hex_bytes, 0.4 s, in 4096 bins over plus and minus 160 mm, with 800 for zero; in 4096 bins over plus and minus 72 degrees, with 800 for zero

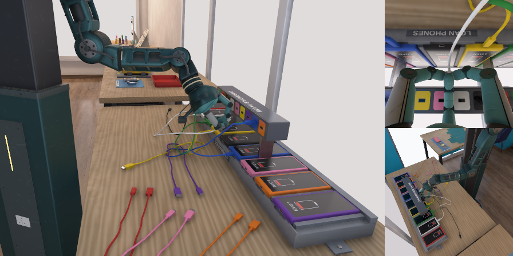R 126 312 872, 72 67 18, 12 -37 92, 9, tips 0 -15 137, 13 8 137, 7 -4 127. Base. Camera 412, 2 36 93, 100 -4 0

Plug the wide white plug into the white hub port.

800800800800800800FFF80D8367CB7C27D47B87F680081F800800800
